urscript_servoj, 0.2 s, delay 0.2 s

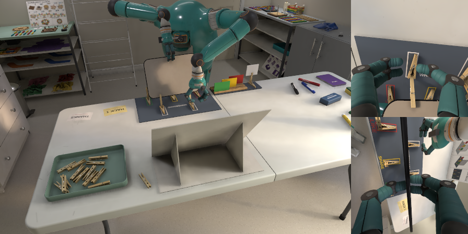R joints 123 38 -80 110 -94 71 -119, 436 91 980, 27 26 -93, 71 60 38, 1, tips 0 -11 129, 12 7 130, -12 7 131. L joints 110 72 -110 105 -86 57 5, 484 268 791, 1 -1 -100, 67 -74 2, 24, tips 0 21 130, 12 -20 130, -12 -20 130. Torso joints 424. Base. Camera 1514 667 1451, -73 -38 -57, -44 90 -3
servoj([2.1444, 0.6708, -1.3954, 1.9189, -1.6449, 1.2312, -2.0757]) # right
rq_move(254) # right
set_thumb([0.000, -0.011, 0.129]) # right
set_index([0.012, 0.007, 0.130]) # right
set_middle([-0.012, 0.007, 0.131]) # right
servoj([1.9142, 1.2565, -1.9140, 1.8338, -1.4976, 0.9888, 0.0928]) # left
rq_move(207) # left
set_thumb([0.000, 0.021, 0.130]) # left
set_index([0.012, -0.020, 0.130]) # left
set_middle([-0.012, -0.020, 0.130]) # left
set_torso([0.424])
set_base([0.000, 0.000, 0.0000])

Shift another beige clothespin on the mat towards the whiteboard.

servoj([2.1437, 0.6717, -1.3948, 1.9195, -1.6448, 1.2305, -2.0761]) # right
rq_move(255) # right
set_thumb([0.000, 0.006, 0.116]) # right
set_index([0.012, -0.007, 0.120]) # right
set_middle([-0.012, -0.009, 0.120]) # right
servoj([1.8666, 1.1794, -1.9106, 1.7736, -1.5221, 0.9606, 0.0660]) # left
rq_move(206) # left
set_index([0.012, -0.021, 0.130]) # left
set_middle([-0.012, -0.021, 0.130]) # left
